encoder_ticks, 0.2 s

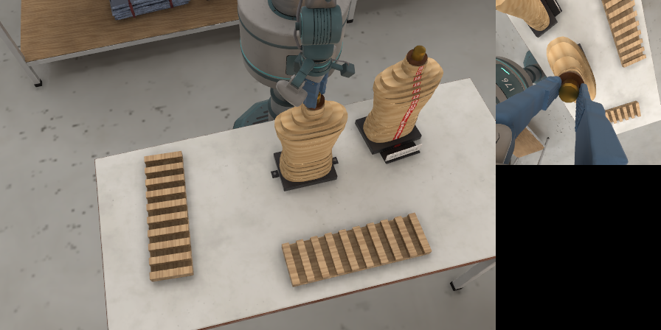R joints 15 14 125 0 42 121, 430 -110 369, 0 0 -100, 69 -73 -1, 30. Torso joints 262. Base. Camera 1042 -409 1283, -47 10 -88, 29 96 -5
2222,2204,3467,2050,2523,3428,30,262,0,0,2048

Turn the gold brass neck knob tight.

2223,2205,3466,2051,2524,3426,0,262,0,0,2048
